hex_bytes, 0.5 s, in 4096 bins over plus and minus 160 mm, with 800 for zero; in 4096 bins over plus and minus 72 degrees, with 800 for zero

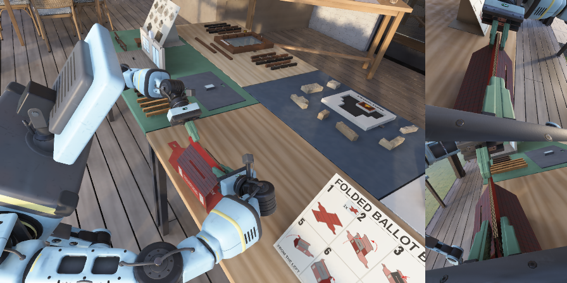R 69 637 616, -51 34 79, 84 0 54, 16. L -13 607 733, 47 47 -75, -85 -1 -53, 0. Base. Camera 1587, 5 64 76, 100 -8 0

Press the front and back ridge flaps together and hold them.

8197FD7FF8007FB803F597E47FC7F57FA7CC805FFF800800800
